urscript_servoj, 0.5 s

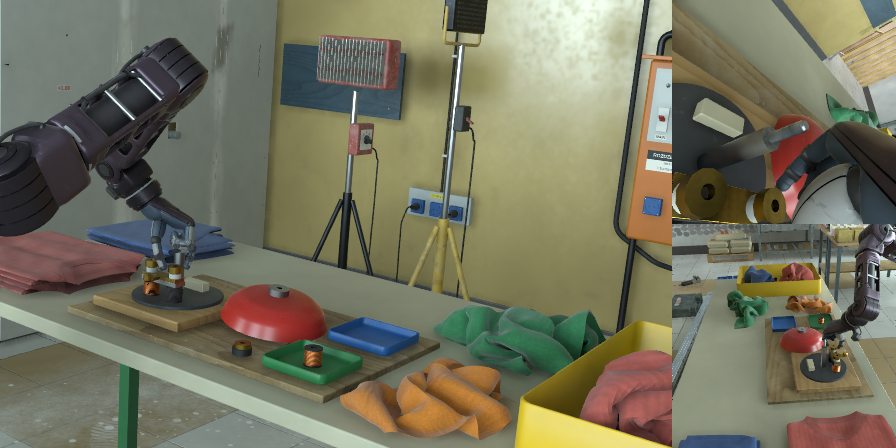R joints 120 4 -133 99 89 -77 115, 499 -50 105, -15 -22 -97, 83 -55 0, 16, tips 13 20 105, 13 60 105, 5 37 62, -9 34 56, -18 33 50. Torso joints 568. Base. Camera -644 -1061 505, 84 51 -20, 53 -84 7
servoj([2.0973, 0.0615, -2.3267, 1.7311, 1.5580, -1.3456, 2.0111])
rq_move(204)
set_thumb([0.013, 0.020, 0.105])
set_index([0.013, 0.060, 0.105])
set_middle([0.005, 0.037, 0.062])
set_ring([-0.009, 0.034, 0.056])
set_little([-0.018, 0.033, 0.050])
set_torso([0.568])
set_base([0.000, 0.000, 0.0000])

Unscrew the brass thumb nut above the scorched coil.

servoj([2.0912, 0.0675, -2.3310, 1.7495, 1.5272, -1.3275, 2.0067])
rq_move(255)
set_thumb([0.014, 0.033, 0.102])
set_index([0.015, 0.045, 0.103])
set_middle([0.005, 0.037, 0.061])
set_ring([-0.009, 0.034, 0.055])
set_little([-0.018, 0.033, 0.049])
